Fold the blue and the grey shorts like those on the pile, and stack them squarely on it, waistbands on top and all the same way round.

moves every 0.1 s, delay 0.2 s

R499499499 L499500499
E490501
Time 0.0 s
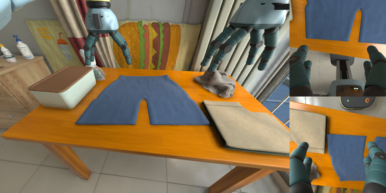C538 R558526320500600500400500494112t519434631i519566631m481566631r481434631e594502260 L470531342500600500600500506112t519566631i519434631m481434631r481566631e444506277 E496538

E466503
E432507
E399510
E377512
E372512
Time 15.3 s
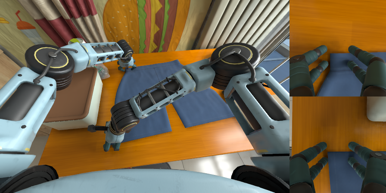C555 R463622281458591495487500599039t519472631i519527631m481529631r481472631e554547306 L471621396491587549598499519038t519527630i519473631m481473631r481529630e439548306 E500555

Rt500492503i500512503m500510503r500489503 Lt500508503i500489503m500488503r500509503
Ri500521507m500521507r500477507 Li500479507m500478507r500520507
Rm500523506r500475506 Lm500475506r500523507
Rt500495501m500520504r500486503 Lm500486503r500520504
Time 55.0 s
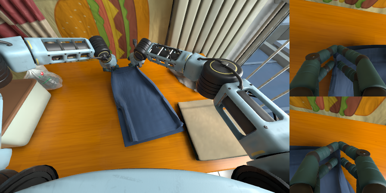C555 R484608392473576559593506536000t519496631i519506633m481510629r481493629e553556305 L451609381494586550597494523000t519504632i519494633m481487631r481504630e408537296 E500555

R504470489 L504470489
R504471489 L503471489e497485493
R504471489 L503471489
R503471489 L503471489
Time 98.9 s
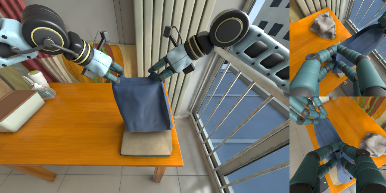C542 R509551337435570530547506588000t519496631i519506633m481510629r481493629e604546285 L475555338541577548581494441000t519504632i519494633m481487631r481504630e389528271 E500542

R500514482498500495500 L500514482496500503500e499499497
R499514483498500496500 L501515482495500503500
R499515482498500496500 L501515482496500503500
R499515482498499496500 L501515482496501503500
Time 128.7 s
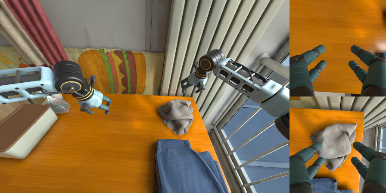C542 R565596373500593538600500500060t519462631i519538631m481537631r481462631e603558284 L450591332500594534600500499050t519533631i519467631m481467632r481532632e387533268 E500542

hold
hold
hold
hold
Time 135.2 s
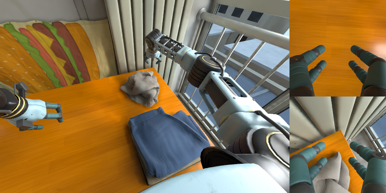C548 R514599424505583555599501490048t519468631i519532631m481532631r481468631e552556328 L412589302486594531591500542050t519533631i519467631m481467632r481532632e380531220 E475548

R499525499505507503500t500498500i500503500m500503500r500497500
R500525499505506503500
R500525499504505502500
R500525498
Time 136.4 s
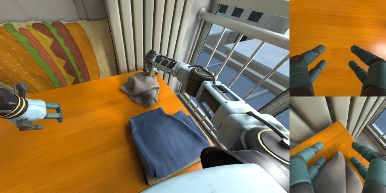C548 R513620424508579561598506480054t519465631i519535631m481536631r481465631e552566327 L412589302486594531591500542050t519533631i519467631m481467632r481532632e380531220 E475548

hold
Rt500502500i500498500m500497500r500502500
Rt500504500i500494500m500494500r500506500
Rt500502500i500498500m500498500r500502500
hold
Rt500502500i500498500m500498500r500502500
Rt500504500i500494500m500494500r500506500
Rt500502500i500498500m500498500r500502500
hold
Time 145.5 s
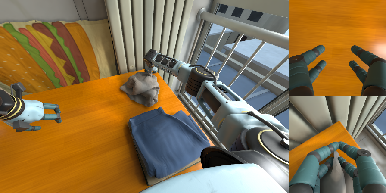C548 R513618424508579561598506480000t519497631i519506632m481505632r481488632e553565327 L410588300486594532591500541052t519535631i519466631m481466632r481534632e379532216 E475548

R496454491 L481489474503503501500t500502500i500497500m500497500
R495454491500497499500 L482489476503503502500
R495454491501497499500 L483490476503503502500t500502500i500497500m500497500r500502500
R493455489502494499500 L484490476504503502500
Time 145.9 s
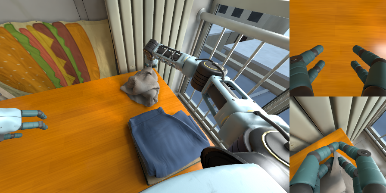C548 R512604422507579561598505483000t519497631i519506632m481505632r481488632e557560328 L403584292485592537593500537058t519537631i519464631m481464632r481537632e378539203 E475548

R491455487503491499500 L486491477504502502500r500502500
R488457485503489499500e512484500 L487492479504502501500t500501500
R487458484503489499500 L488493481504502501500t500501500i500499500m500499500r500502500
R484460483503490499500 L489493482504502501500
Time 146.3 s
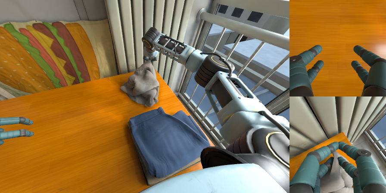C548 R510590419504578563599504489000t519497631i519506632m481505632r481488632e560555328 L398581285485590541594500534062t519539631i519461631m481461632r481538632e379546192 E475548

R483461482503490500500 L490493483504502502500t500501500i500498500m500498500
R481462481502491500500 L491493484504502502500t500501500
R480462480502491500500 L491494484503502502500t500502500r500501500
R479463479502491499500 L492494484503502501500e508521486
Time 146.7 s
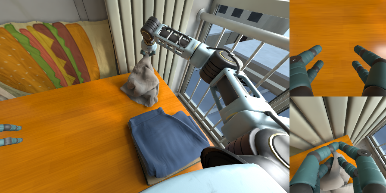C548 R505578414498575566600503500000t519497631i519506632m481505632r481488632e563551328 L394579280485588546595499532063t519540631i519460631m481460632r481540632e381553184 E475548

R479463479503491499500e495485500 L491494484503501501500i500499500m500499500r500502500
R478464478503491499500 L492494485503501501500
R478464478503491499500 L492495485503501501500t500501500i500498500m500498500
R478465477502491500500 L493495486503502502500
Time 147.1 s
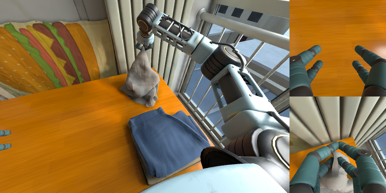C548 R498566408492574567599502510000t519497631i519506632m481505632r481488632e562547328 L391577275485586549595500530066t519541631i519459631m481459632r481541632e384559179 E475548

R478466477502491500500 L493495486503502502500t500501500r500502500
R478466477503491500500 L493495486504502501500t500501500
R477468476503491500500 L493494486504502501500t500502500i500498500m500498500
R477468475503490500500 L493495486504502501500
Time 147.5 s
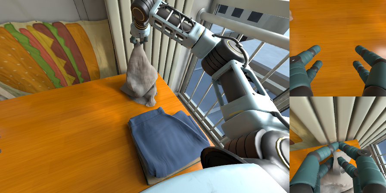C548 R491555402486572568598501519000t519497631i519506632m481505632r481488632e561543327 L388576271484584552596500529068t519542631i519458631m481458632r481542632e387564175 E475548

R476469474503490501500e492487498 L493495486504502501500r500501500
R476470473503490501500e494487497 L494495486504503501500
R476471473503490502500 L495495487504503501500t500501500i500499500m500499500r500502500
R476472472503490502500 L495495487504503501500
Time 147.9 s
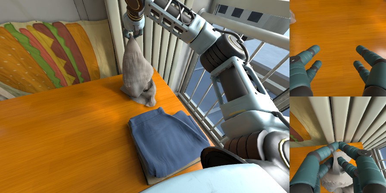C548 R483545394479570569596500529000t519497631i519506632m481505632r481488632e558539327 L386574267485581556596500526072t519544631i519456631m481456632r481543632e391570171 E475548

R475473472503490502500 L495495488503502501500t500501500i500498500m500498500e509515496
R475473471503490502500 L495495488503502501500t500501500
R475474471504491502500 L495495489503502501500t500501500r500501500
R474475470504491502500 L495496489504503501500t500501500
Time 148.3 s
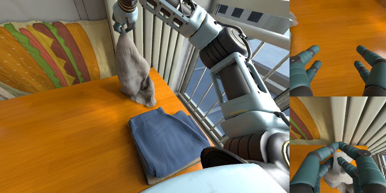C548 R475537386470567568592501539000t519497631i519506632m481505632r481488632e556535327 L384572263486579560597500523073t519545631i519456631m481456632r481545632e395575169 E475548

R475476470503491502500 L495496489504503501500t500502500i500499500m500499500r500502500
R474476469503490502500 L496496489504503501500
R474477470503490502500 L496496489504503501500i500498500m500498500
R473478469503490502500e487488495 L497496490504502501500
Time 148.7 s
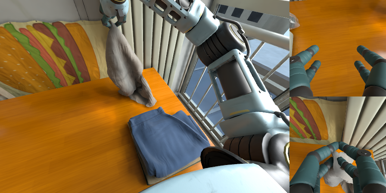C548 R467529377462563568588501548000t519497631i519506632m481505632r481488632e552533326 L382571260487576564598500521075t519546631i519454632m481454632r481545632e398579168 E475548

R473478469504490502500 L496496490504502501500t500501500r500502500
R473479469504489503500 L497496491504503501500
R473480469504489503500 L497496491504503501500t500502500i500498500m500498500
R473481469503489503500 L497496492504503501500
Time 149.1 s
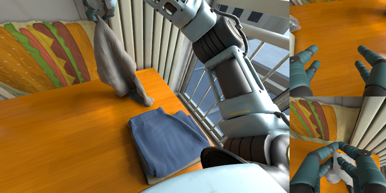C548 R458522368454560565582500557000t519497631i519506632m481505632r481488632e548529325 L381570257488573567598500518078t519547631i519453632m481453632r481547632e401582167 E475548

R473482468502489503500 L497496493504503501500t500502500r500502500
R473483468502490503500 L497497493505504501500r500502499
R472483468502490503500 L497497493505504500500i500498499m500498499r500502499
R472483468502490503500 L497497493505504500500t500501500
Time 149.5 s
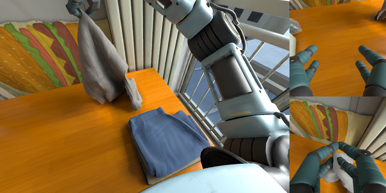C548 R449516359445556562575500566000t519497631i519506632m481504631r481488632e543527323 L379569255490570571599500515081t519549631i519452632m481452632r481548632e404585166 E475548

R472483468502489503500e482491492 L497497493505504500500t500502500i500498500m500498500r500502500
R472484468503489503500e482491491 L498496493505504501500e506511503
R472485468503489503500e482492491 L498496493506504501500t500502500i500498500m500498500r500502500
R471486468503489503500e481494491 L498497494506505501500
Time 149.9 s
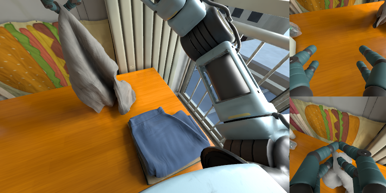C548 R439511349437554557568501574000t519497631i519506632m481504631r481488632e537525321 L378568253493566575599499510084t519550631i519450631m481450631r481550631e406588166 E475548

R471487468502489503500e481495491 L498497495506505501500t500502500i500498500m500498500r500502500
R471489467502488504500 L498498496506505501500
R472491468502488504500 L499498497505504501500r500501500e506503497
R480494477502491503500 L500498497504503500500
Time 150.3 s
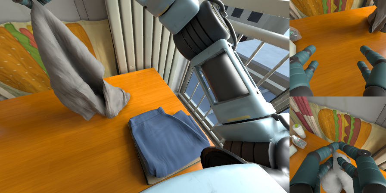C548 R430507339430550551559500581000t519497631i519506632m481504631r481488632e531522318 L377567251496561579600500505088t519552631i519448631m481448631r481552631e408591167 E475548

R489496486
hold
R501498498
L502499500
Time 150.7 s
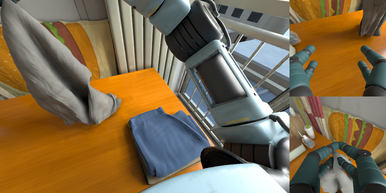C548 R422505331423547544550500587000t519497631i519506632m481504631r481488632e527522316 L377567251499558582600500501090t519553631i519447631m481447631r481553631e410592167 E475548

hold
hold
hold
hold
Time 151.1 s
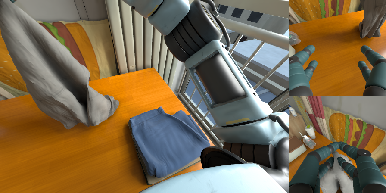C548 R422505331423547544549500587000t519497631i519506632m481504631r481488632e527522316 L377567251499557582600500501090t519553631i519447631m481447631r481553631e410592166 E475548

L502499500
hold
hold
hold
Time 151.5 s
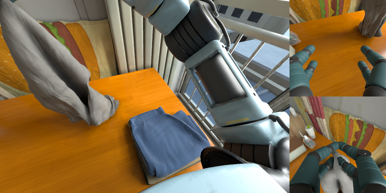C548 R422505331423547544549500587000t519497631i519506632m481504631r481488632e527522316 L377567251499557582600500501090t519553631i519447631m481447631r481553631e410592166 E475548

hold
R502497499 L501497499
R502494499e500494499 L501494499e499494500
R502488499e500488500 L501488499e500488500
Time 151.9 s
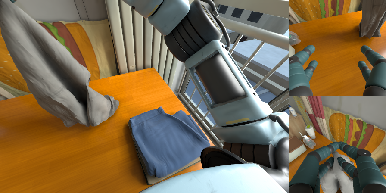C548 R422505331423547544549500587000t519497631i519506632m481504631r481488632e527522316 L377567251499557582600500501090t519553631i519447631m481447631r481553631e410592166 E475548

R502481499e500481500 L502481500e500481500
R502474499e499475499 L502475500e500475500
R502468499e498471498 L502468500e497470500
R502465499e497469497 L501466499e496468500
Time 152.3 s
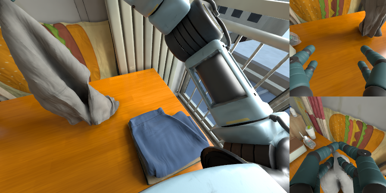C548 R422504331423546544549500587000t519497631i519506632m481504631r481488632e527522316 L377566251499557582600500501090t519553631i519447631m481447631r481553631e410592166 E475548

R502467499e498470498 L501467499e497469500
R502469499e499471499 L501469499e498470500
R502470499e499471499 L502470499e499471500
R502471499e499472500 L502471500e500472500
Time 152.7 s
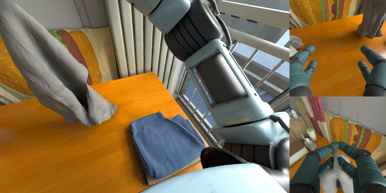C548 R422503331423547544549500587000t519497631i519506632m481504631r481488632e526521316 L377565251499557582600500501090t519553631i519447631m481447631r481553631e409591166 E475548

R502470499e499471500 L502471499e500471500
R502470499e499471500 L502470499e500471500
R502470499e499471500 L502471499e500471500
R502470499e499471499 L502470499e499471500
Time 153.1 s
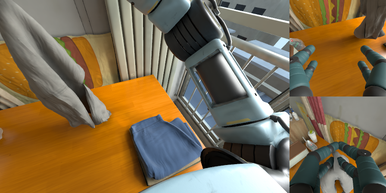C548 R422503331423547544549500587000t519497631i519506632m481504631r481488632e526521316 L377565251499557582600500501090t519553631i519447631m481447631r481553631e409591166 E475548

R502471499e499472499 L502471500e499472500
R502472499e499472500 L501472500e499472500
R502471499e499472500 L501472500e500472500
R502471499e499471500 L501471499e500471500
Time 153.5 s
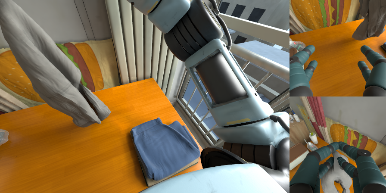C548 R422503331423547544549500587000t519497631i519506632m481504631r481488632e526521316 L377565251499557582600500501090t519553631i519447631m481447631r481553631e409591166 E475548

R503470499e499471500 L502471499e500471500
R503470499e499471499 L502470499e500471500
R503470499e499471499 L502471499e499471500
R502472499e499473500 L502472499e500473500
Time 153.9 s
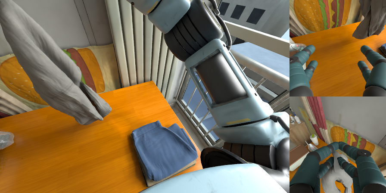C548 R422503331423547544549500587000t519497631i519506632m481504631r481488632e526521316 L377565251499557582600500501090t519553631i519447631m481447631r481553631e409591166 E475548

R502472499e499473500 L502472499e500473500
R502472499e499473500 L502473499e500473501
R502474499e500474501 L502475500e502474500
R502479499e501476502 L502479500e504477500
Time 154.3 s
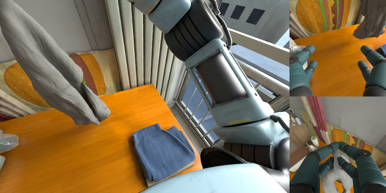C548 R422503331423547544549500587000t519497631i519506632m481504631r481488632e527521316 L377565251499557582600500501090t519553631i519447631m481447631r481553631e409591166 E475548

R502486499e501483502 L502486499e503483500
Re500491501 L501492499
hold
hold
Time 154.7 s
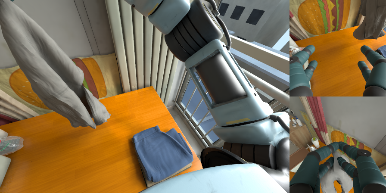C548 R422504331423546544549500587000t519497631i519506632m481504631r481488632e527522316 L377566251499557582600500501090t519553631i519447631m481447631r481553631e410592166 E475548

hold
hold
R503498499
hold
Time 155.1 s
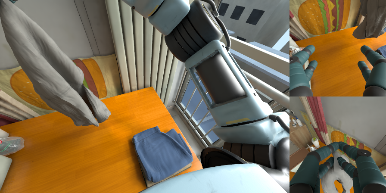C548 R421505331423547544549500587000t519497631i519506632m481504631r481488632e527522316 L377567251499557582600500501090t519553631i519447631m481447631r481553631e410592166 E475548

hold
hold
E510497
E535491
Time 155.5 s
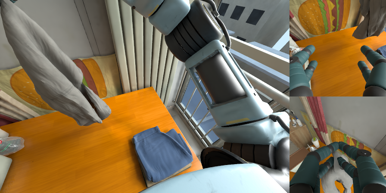C548 R422505331423546544549500587000t519497631i519506632m481504631r481488632e527522316 L377567251499557582600500501090t519553631i519447631m481447631r481553631e410592166 E475548

E569483
E598476
E610474
E599476
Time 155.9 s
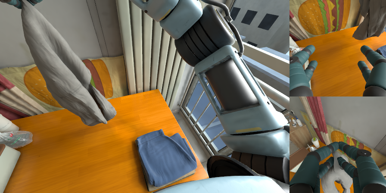C547 R433505338428546552558500581000t519497631i519506632m481504631r481488632e536522313 L379567264508557582600500491090t519553631i519447631m481447631r481553631e404592176 E481546

E569483
hold
hold
hold
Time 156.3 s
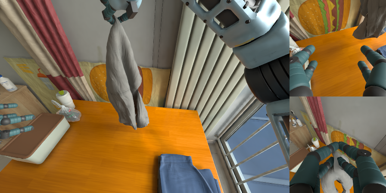C541 R481507355455546576586500551000t519497631i519506632m481504631r481488632e566524290 L403569308540557572587500451090t519553631i519447631m481447631r481553631e390594218 E505541

hold
hold
hold
hold
